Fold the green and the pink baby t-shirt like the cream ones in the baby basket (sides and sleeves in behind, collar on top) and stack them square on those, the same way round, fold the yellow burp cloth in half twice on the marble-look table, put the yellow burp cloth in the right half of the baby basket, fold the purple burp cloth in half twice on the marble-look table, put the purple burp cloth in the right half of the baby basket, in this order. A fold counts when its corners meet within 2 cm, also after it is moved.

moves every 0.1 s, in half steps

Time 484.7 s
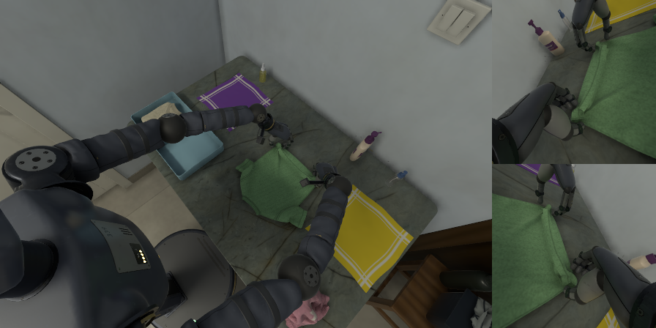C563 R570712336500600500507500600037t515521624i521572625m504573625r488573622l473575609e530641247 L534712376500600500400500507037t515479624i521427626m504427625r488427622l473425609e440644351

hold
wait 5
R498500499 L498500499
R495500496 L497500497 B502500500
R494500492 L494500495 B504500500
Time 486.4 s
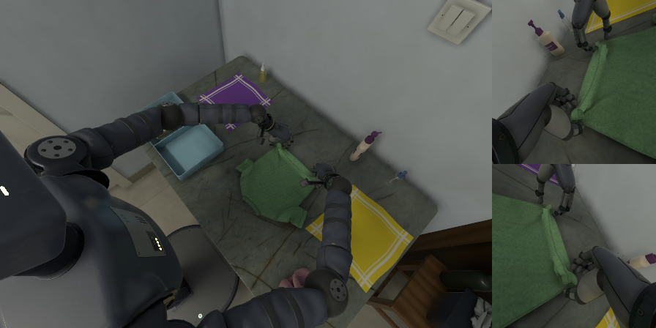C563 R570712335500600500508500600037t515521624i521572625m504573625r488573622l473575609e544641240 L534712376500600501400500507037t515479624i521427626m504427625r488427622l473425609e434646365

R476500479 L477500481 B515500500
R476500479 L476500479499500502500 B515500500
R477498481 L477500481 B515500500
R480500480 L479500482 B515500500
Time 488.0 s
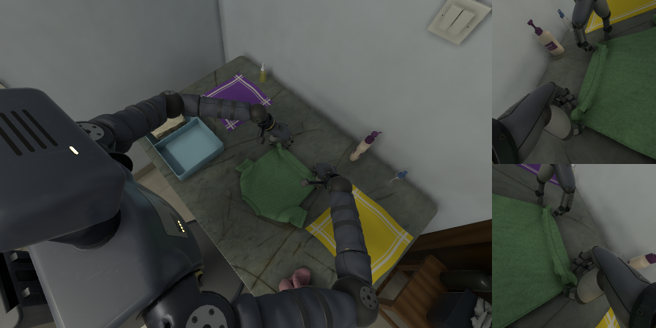C563 R570711335500600501508499600037t515521624i521572625m504573625r488573622l473575609e558640236 L534711376500600500400500507037t515479624i521427626m504427625r488427622l473425609e432648380

R498490499t500483500i500518500m500517500r500515500l500517499 L498490499500498494500t500517500i500483499m500483500r500483500l500486500
R498482499506504500500t500476500i500524500m500522500r500520501l500522496 L498484499501496493500t500524500i500476499m500478500r500481500l500481497
R497476500510506498500t500476499i500525499m500525500r500524500l500521493 L498478499501494490500t500524499i500478500m500474500r500478500l500482494
R496476499511506499500t500482499r500517499 L497474497499492489500t500518499i500486500
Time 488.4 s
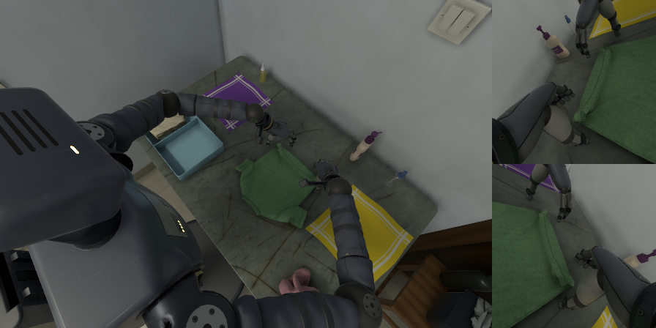C563 R569708335501600506511494599094t515493624i521602625m504601626r487600623l472601604e559640233 L534708376506600500400506503092t515506624i521399625m504399626r488402622l472402606e429648381

R494476498513506500500r500511499 L497476495500492487500r500490499l499491495
R496482499513508498500r500505499 L497482495500492487500i500497499r500494499
R493488499513510498500 L500488494499490486500l500498499
R492494501513510498500r500501500 L501492493500490487500l501501501
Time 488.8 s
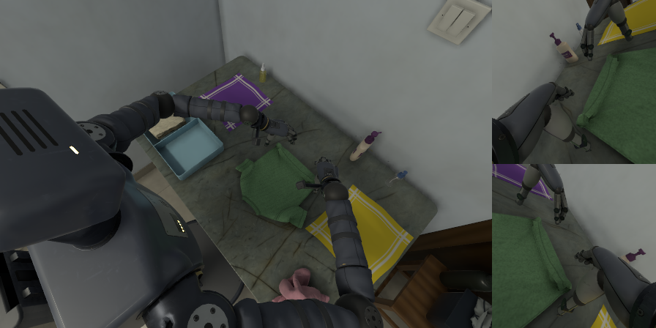C563 R568704336503599516518484597096t515488623i521606624m504606626r487607621l472604603e558641227 L534704374516599501401516496096t515512623i521397625m504394625r488394621l472396602e424650381

R490494505511510496500 L501496490502490488500i500497499
R489496504511510496500 L503496490503490487500l500499500
R488496505512510495500 L503496487503490487500
R488496505512512495500 L504496485502488488500
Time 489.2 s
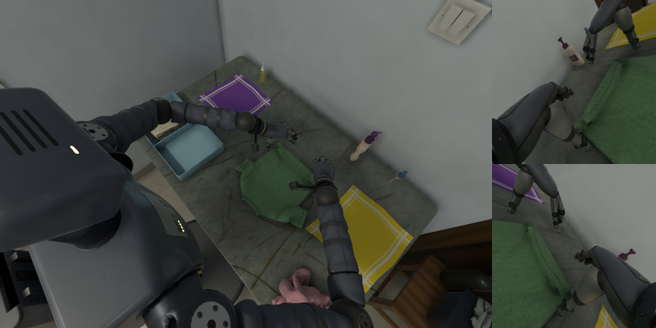C563 R566703337508597524524474594096t515487623i521606624m504606626r487607622l472604602e556646224 L535703372525597505404526488096t515512623i521395624m504394625r488394621l472397603e421655378

R486496507511512496500e484528491 L504496485502488488500
R486498507511510496500 L504498485502490488500
R485498508511510496500 L504498485503490487500
R485500508511510496500 L506498487503488487500e494530476
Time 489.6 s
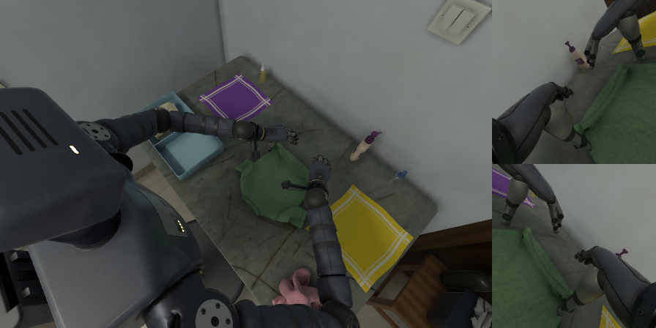C563 R563702339513594531531466589096t515487623i521606624m504606626r487607622l472604602e552653222 L537702369534594509408535481096t515512623i521395624m504394625r488393621l472397603e419662373

R486498507512512495500 L506498484502488488500
R488498505512512495500 L506500487503490490500
R488500505511510496500 L505500488505490488500
R492500504511510496500 L503500490503488487500
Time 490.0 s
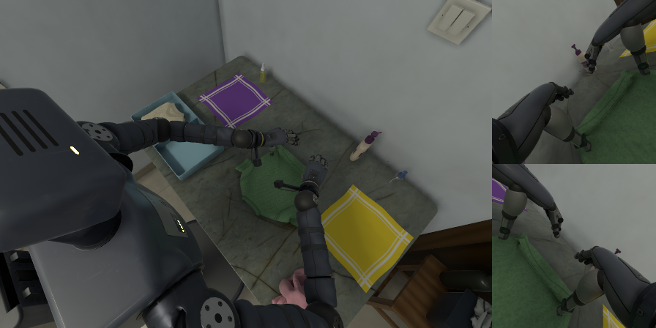C563 R561702340519590538537457582096t515487623i521606624m504606626r487607622l472604602e545662221 L538702367541590514414543474096t515512623i521395624m504394625r488393621l472397603e418669367

R492500504511510496500 L502500491502488488500
R495502503511510496500 L501500496502490488500
R500506503510508498500 L501504498502492491500
R506516505504504498500 L506516505501496496500
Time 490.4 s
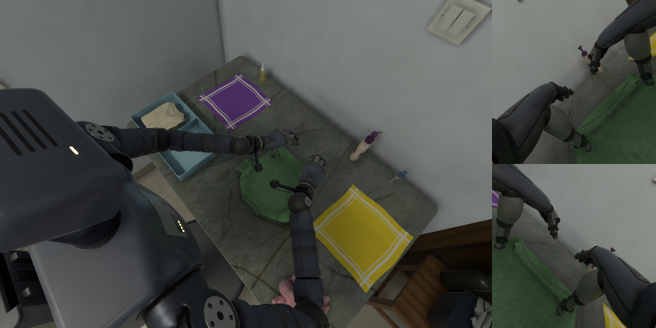C563 R560702341523587544542450576096t515487623i521606624m504606626r487607622l472604602e539668221 L539702366546587518419550469096t515512623i521395624m504394625r488393621l472397603e416675360

R511524509501502498500 L511526509
R511524509 L511524509
R508518506 L508516506
L505508504
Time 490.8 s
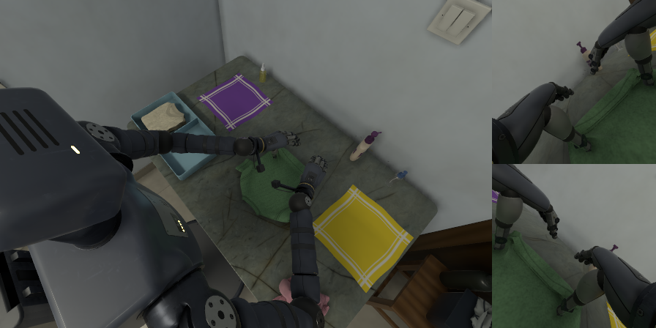C563 R562707343524587544542450576096t515487623i521606624m504606626r487607622l472604602e537670223 L541707368547587518419550469096t515512623i521395624m504394625r488393621l472397603e418676358

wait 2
R500500500
R502500501
R503500503 L502500501
R506500505 L505500504
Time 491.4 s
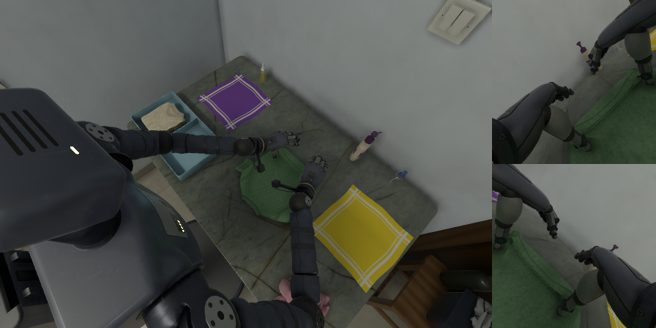C563 R563707343524587544542450576096t515487623i521606624m504606626r487607622l472604602e537670223 L541707368547587518419550469096t515512623i521395624m504394625r488393621l472397603e418676358

R509500508 L509498508
R511502512 L511500509
R514502512 L514500512
R515500513 L515500513
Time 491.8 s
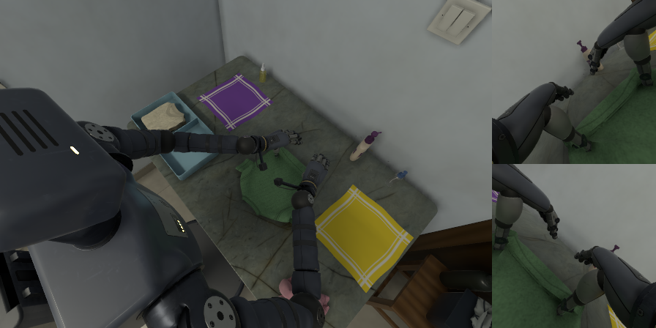C563 R565707346524587544542450576096t515487623i521606624m504606626r487607622l472604602e538670226 L543707370547587518419550469096t515512623i521395624m504394625r488393621l472397603e421675359

R517500514 L517498514
R516500516 L514500514
R517500514 L516500516
R517498514 L517498514
